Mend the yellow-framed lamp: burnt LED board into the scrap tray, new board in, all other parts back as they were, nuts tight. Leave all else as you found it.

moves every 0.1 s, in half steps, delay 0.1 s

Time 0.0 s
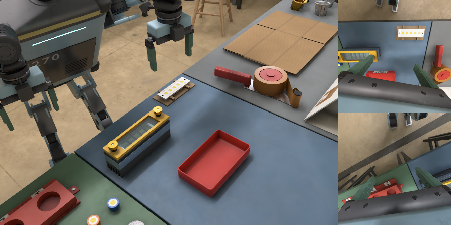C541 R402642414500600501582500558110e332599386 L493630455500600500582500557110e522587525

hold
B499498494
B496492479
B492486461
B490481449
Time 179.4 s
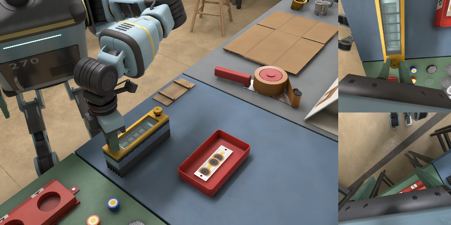C541 R369642412500600501591500541110e295598397 L454656399500600500547500412023e491596466

L500500500500606500500e502506499
L500500500500608500500
L500500500500608500500
L500500500500608500500
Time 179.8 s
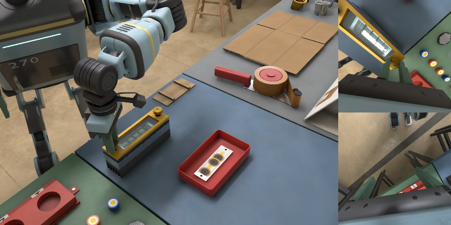C541 R369642412500600501591500541110e295597398 L454656399500600500472500404023e492598466

L500500500500608500500
L500500500500608500500
L500500500500606500500e501502502
L500500500500606500500
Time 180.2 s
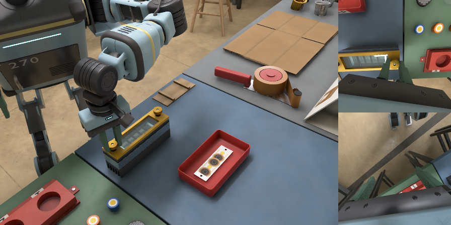C541 R369642412500600501591500541110e295597397 L454656399500600500410500455023e492601466

L500500500500608500500
L500500500500608500500
L500500500500608500500
L500500500500608500500
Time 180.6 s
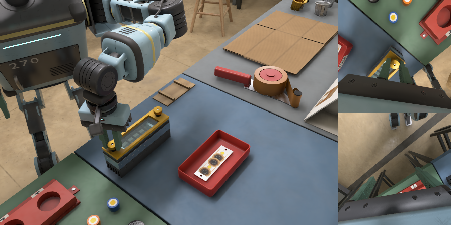C541 R369642412500600501591500541110e295598397 L454656399500600500406500534023e492602466

L500500500500610500500
L500500500500610500500e501500502
L500500500501608502500
L500500500501608502500
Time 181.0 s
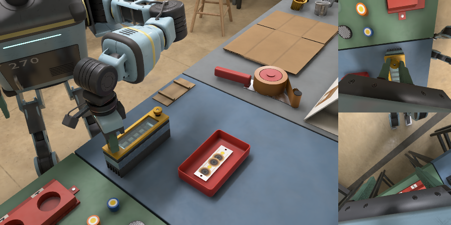C541 R369642412500600501591500541110e295597397 L454656399500600500462500592023e493604466

L500500500500608500500
L500500500500602500500
L500500500500578500500
L500500500500552500500
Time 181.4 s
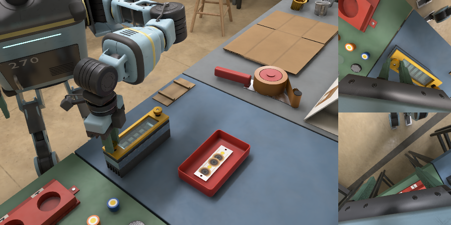C541 R369642412500600501591500541110e295597397 L454656399500600501540500592023e493605465

L500500500500538500500
L500500500500536500500
L500500500500536500500
L500500500500536500500
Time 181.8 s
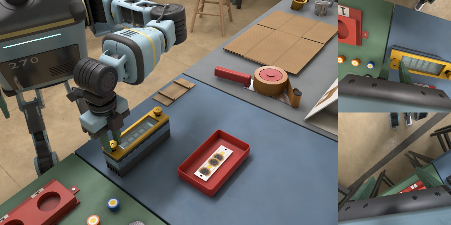C541 R369642412500600501591500541110e295597397 L454656399500600501568500573023e493606465

L500500500500536500500
L500500500500536500500
L500500500500536500500e500498500
L500502500500536500500
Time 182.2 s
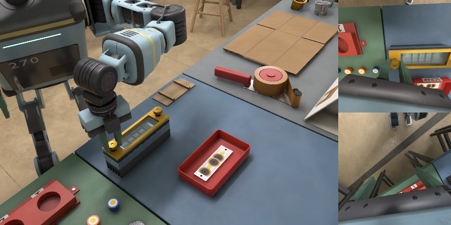C541 R369642412500600501591500541110e295597397 L454656399500600500585500552023e493607465

L500502500500538500500
L500502500500538500500
L500502500500536500500
L500502500501536502500
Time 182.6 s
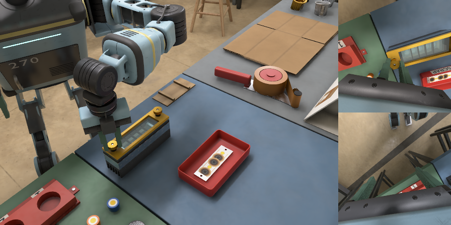C541 R369642412500600501591500541110e295597397 L454656399500600500596500527023e493607465

L500502500501536502500
L500502500500536500500
L500502500500536500500
L500500500500490500500
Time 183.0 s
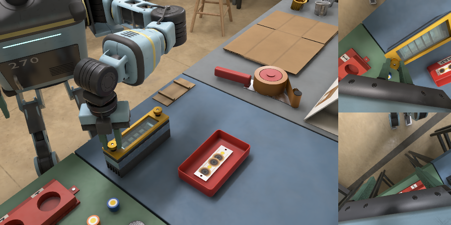C541 R369642412500600501591500541110e295597397 L454656399500600501600500504023e493607465

hold
hold
hold
hold
L500500500500506500500
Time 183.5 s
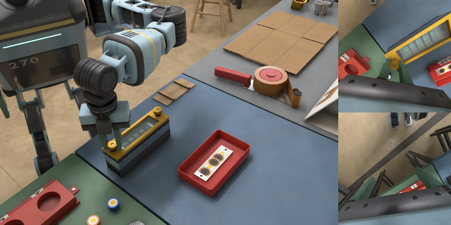C541 R369642412500600501591500541110e295597397 L454656399500600501600500504023e493607465

L500500500500512500500
L500500500500514500500
L500500500500514500500
hold
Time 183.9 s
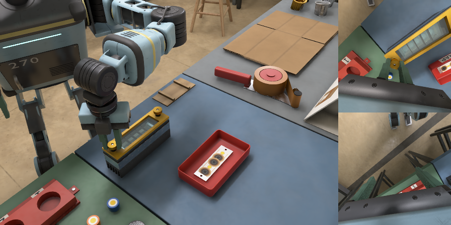C541 R369642412500600501591500541110e295597397 L454656399500600501600500498023e493608465

hold
L500500500500502500511
hold
hold
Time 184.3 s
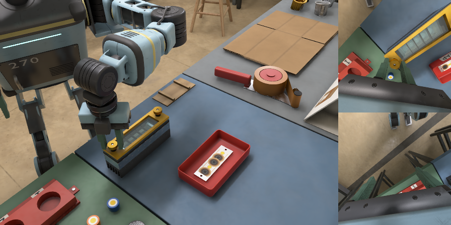C541 R369642412500600501591500541110e295597397 L454656399500600501600500495032e493608465

hold
L500498500
L500486500
L501470502
L498448508
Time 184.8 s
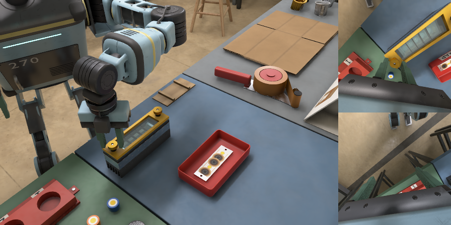C541 R369642412500600501591500541110e295597397 L454654399500600501600500494034e493607465

L496432519
L494430541
L492438556500500500536
L494456548
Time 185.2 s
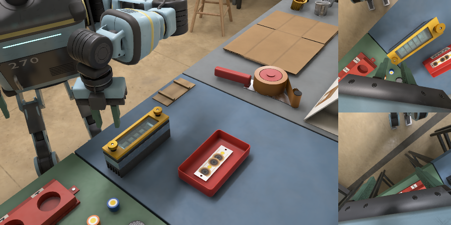C541 R369642412500600501591500541110e295597397 L453641404500600501600500494034e494601467

L497474531
L497490514
L499496503
hold
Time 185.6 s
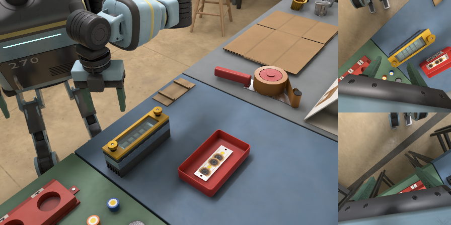C541 R369642412500600501591500541110e295597397 L452635411500600500600500494070e497598471

L500500500
hold
hold
hold
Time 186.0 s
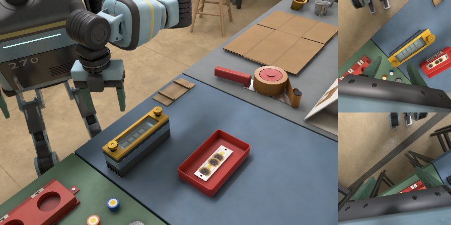C541 R369642412500600501591500541110e295597397 L452635411500600501600500494070e497598471

hold
hold
hold
hold
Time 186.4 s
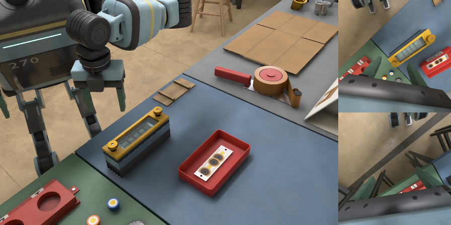C541 R369642412500600501591500541110e295597397 L452635411500600501600500494070e497598471

done
